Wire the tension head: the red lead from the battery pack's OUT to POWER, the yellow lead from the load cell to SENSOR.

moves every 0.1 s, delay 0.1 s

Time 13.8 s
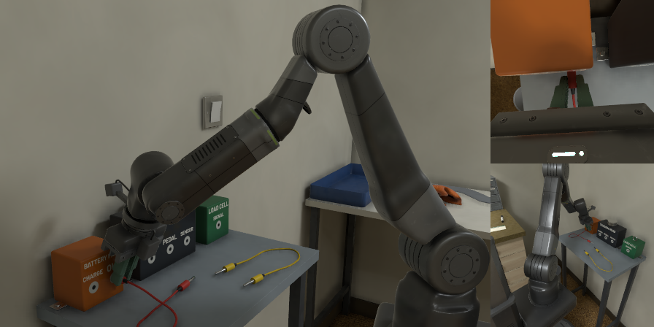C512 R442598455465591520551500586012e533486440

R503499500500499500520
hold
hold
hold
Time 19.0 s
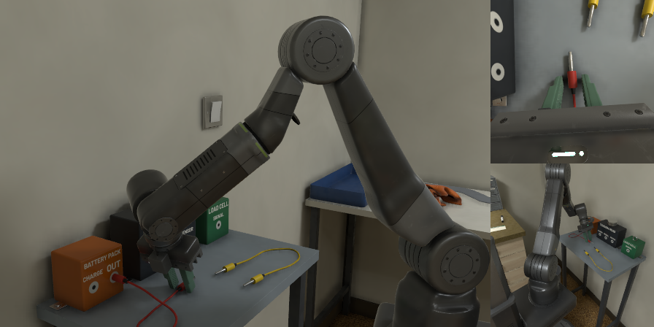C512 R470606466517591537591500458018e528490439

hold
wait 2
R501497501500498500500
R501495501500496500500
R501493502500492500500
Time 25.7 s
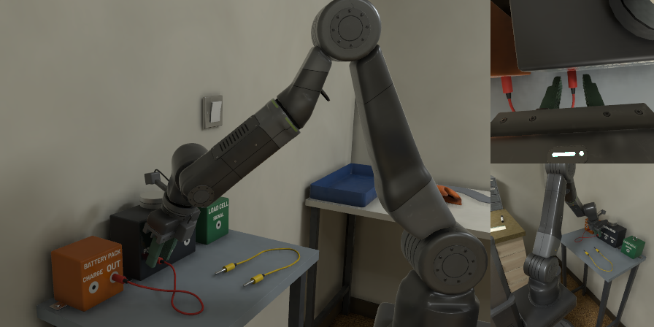C512 R455598478465591521551500586032e541482450

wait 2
R505495499500498500504
R509491497500496501500
R515485495500492501500
R519482496500488500500
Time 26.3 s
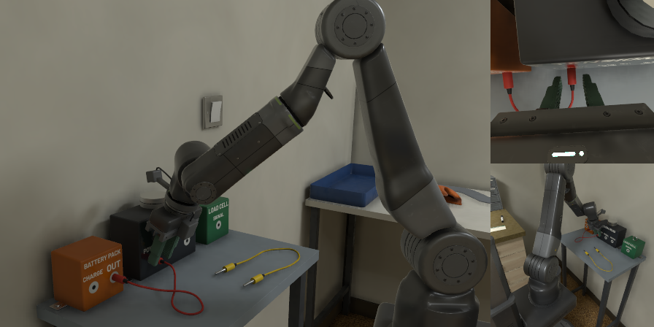C512 R457596477464591520549500587032e544480450

R521484498500485500500
R520488501500483500500
R519494503500482500500
R517499505500481500500
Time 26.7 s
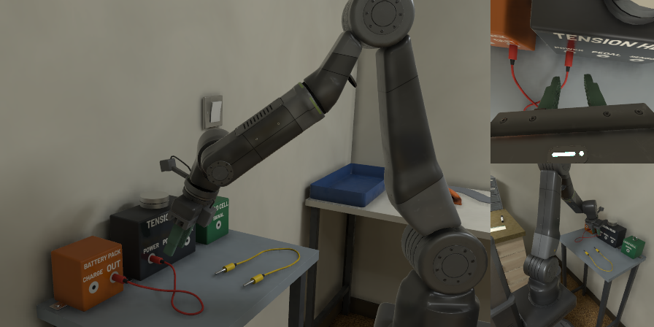C512 R466590476460591510526500597036e557475451

R516502506500481499500
R515503507500481499500
R515502507500480500500
R516502506500480500500
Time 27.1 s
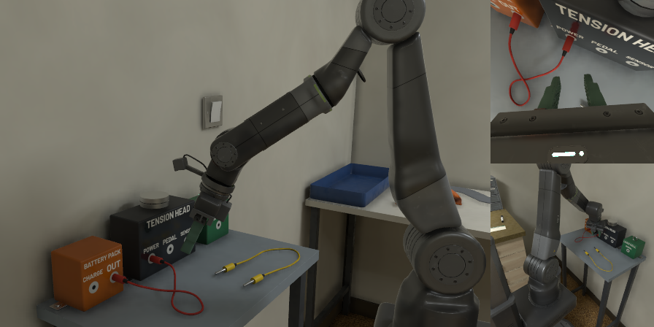C512 R472591479459591500502500600036e559474454

R517502506501481500500
R516502506501481500500
R516502507500480500500
R517502507500480500500
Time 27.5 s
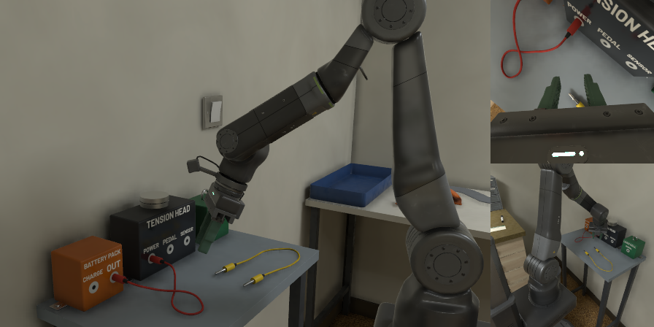C512 R479592482460591488470500595036e562474458

R517502507500481500500
R517502506500481500500
R517502506500481499500
R517502506501481499500
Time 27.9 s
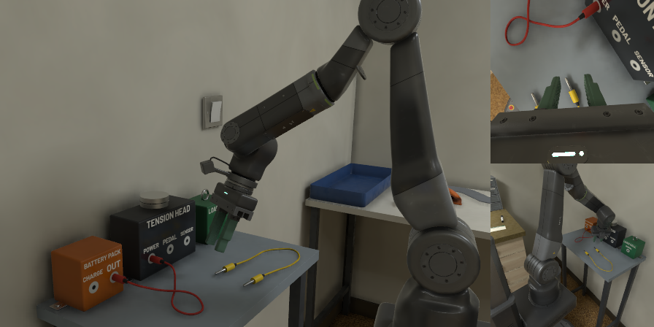C512 R486593484465591478447500585036e562474460

R515502506501483500500
R513502505500485500500
R510501504500490500500
R506501502500494500500
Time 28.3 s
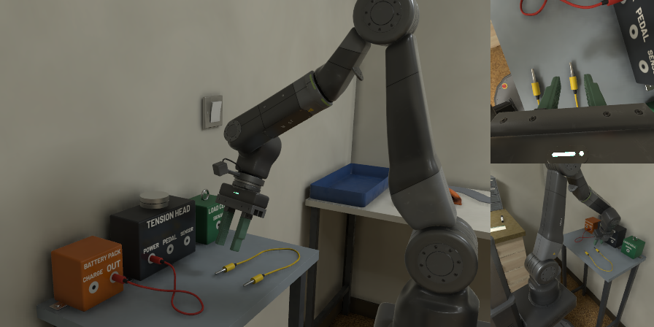C512 R492594487472591470427500568036e561475464

R503500501500497500500
R501500500
hold
hold
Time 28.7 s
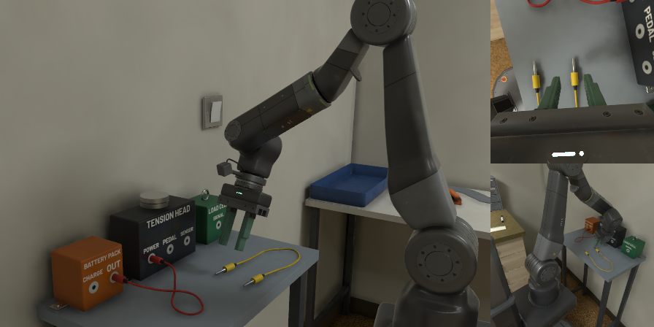C512 R493594488474591468423500564036e561475464

hold
hold
hold
R500500499
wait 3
R500508501
R500516502
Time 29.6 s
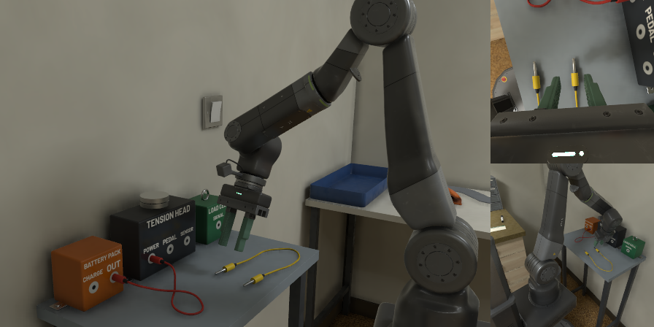C512 R493594488474591469423500564036e561475464

R500523502
R500524502
R500519501
R500511500
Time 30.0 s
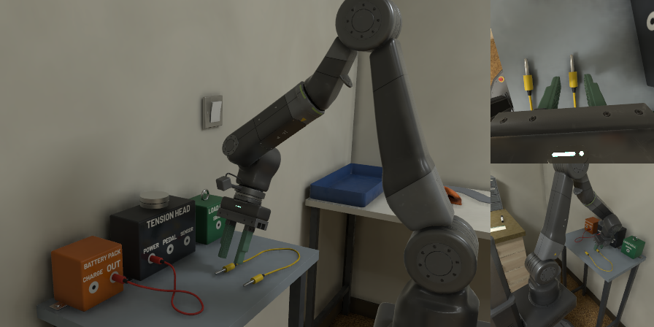C512 R493603488474591468423500564036e554478468

R501505499
hold
hold
hold
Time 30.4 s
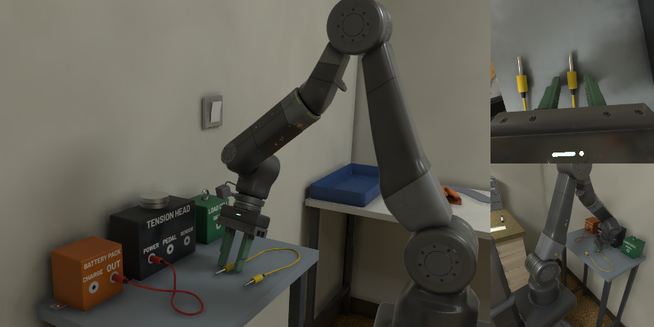C512 R493606489474591468423500564036e552479469

R501499500500500500464
hold
hold
hold
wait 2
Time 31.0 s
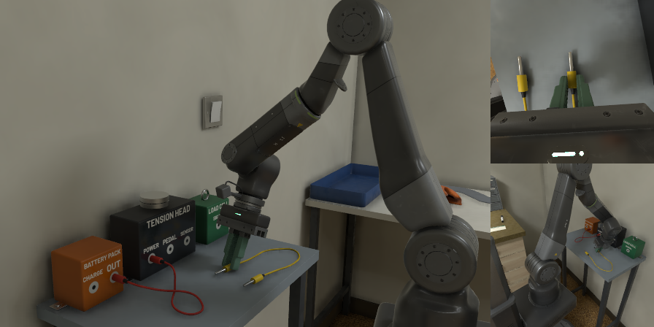C512 R493606489474591468423500564012e552479469

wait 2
R500496502500502500500
R499492504500505500500
R498487509500509500500
R498483513501512499500
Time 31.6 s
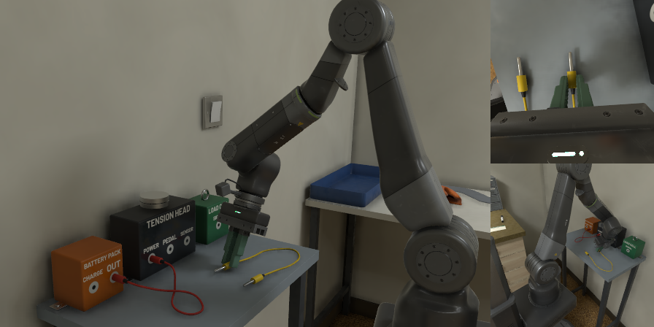C512 R492605490473591469425500567012e553478469

R499483517501515499500
R500486519500518500500
R501491519500519500500
R502495519500519500500
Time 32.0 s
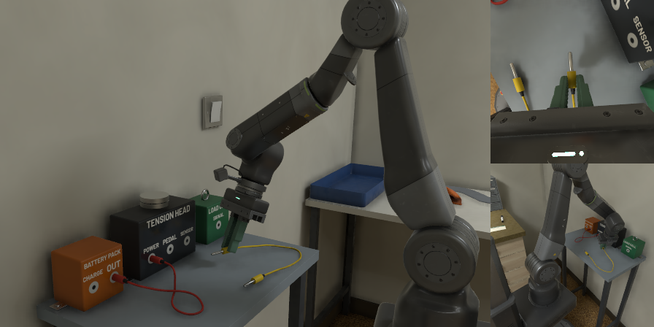C512 R492598497467592476442500581012e558476468

R503498519501519500500
R504499519501518500500
R504499518500518500500
R504499518500519500500
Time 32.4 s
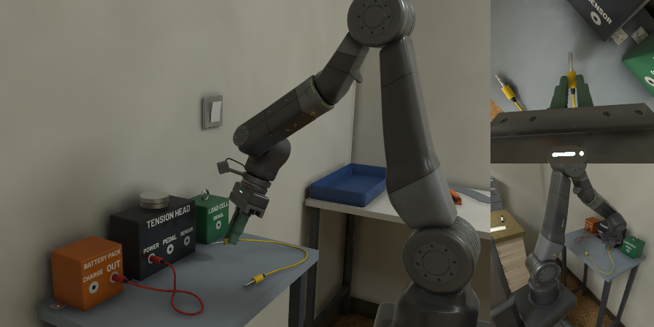C512 R493597505462592487467500594012e561475468

R504499519501519500500
R504499519501519500500
R504499518500519500500
R504499517500518500500
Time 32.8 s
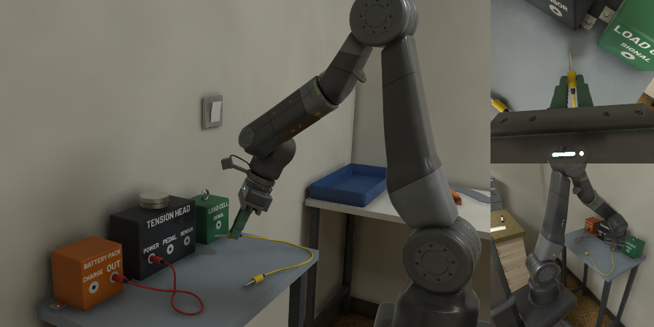C512 R494597513460592498494500600012e562475468

R504500516500518500500
R504500514501519500500
R504501512501519500500
R504501510500518501500
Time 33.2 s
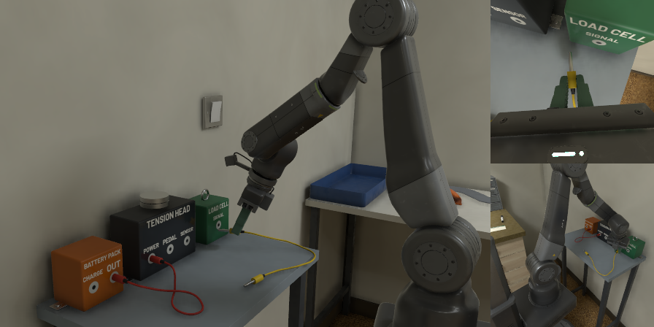C512 R496597521461592509522500598012e562475468

R504502508500517501500
R503502506500515500500
R502501504501510500500
R502501503501506500500
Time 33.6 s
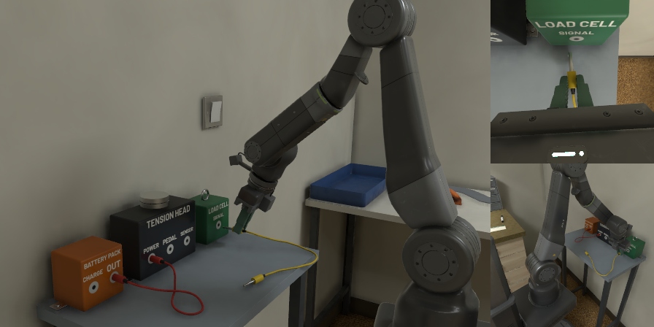C512 R497598525464591519547500588012e560475468

R502500502500503500500
hold
hold
hold
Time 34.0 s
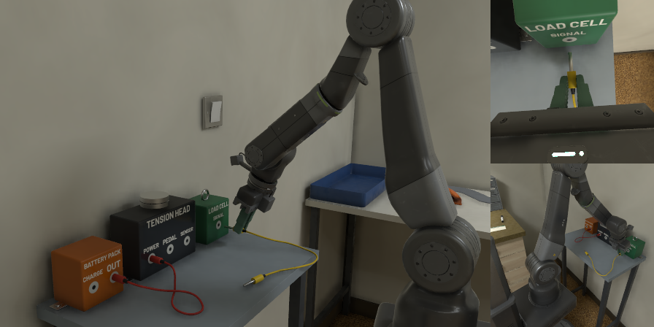C512 R497598525465591521551500586012e560476468

R497499501
R494499503
R492500505
R490500506
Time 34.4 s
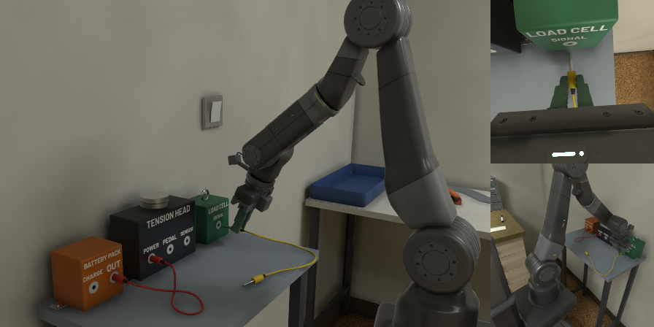C512 R496598526465591521551500586012e559476469

R490499506
R490499505
R489499506
R488500506
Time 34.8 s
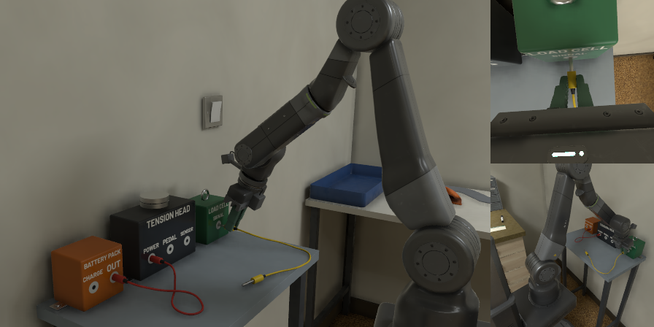C512 R491598529465592521551500586012e556477470

R486499508
R485499508
R484499508
R486500507
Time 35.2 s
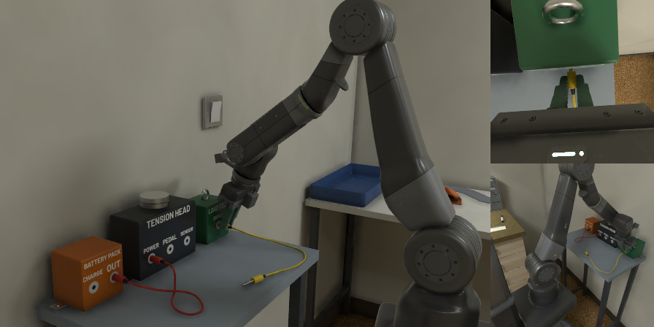C512 R487598532467592520551500586012e553479472

hold
hold
R493499503
R496499501
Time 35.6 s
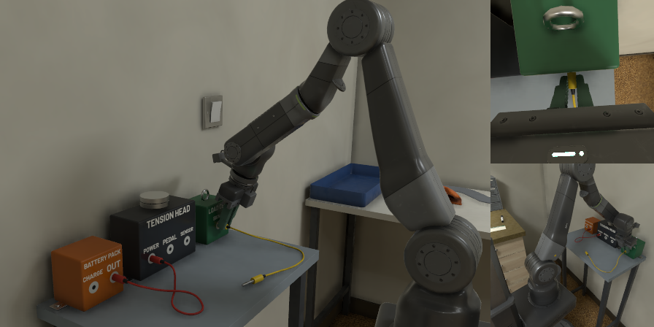C512 R487598532467592520551500586012e552480473

R499499499
R502499498
hold
R502499498500500501500
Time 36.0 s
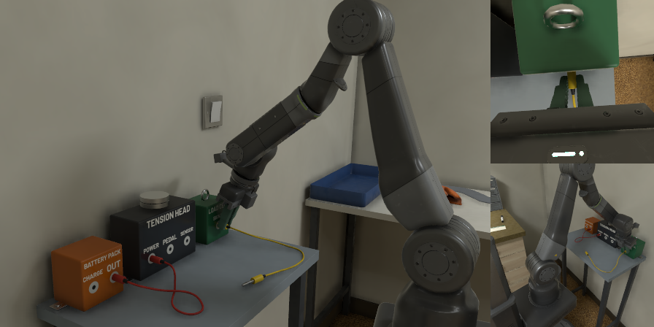C512 R487598532465591521551500586012e553479472

hold
hold
R502499498500500500520
hold
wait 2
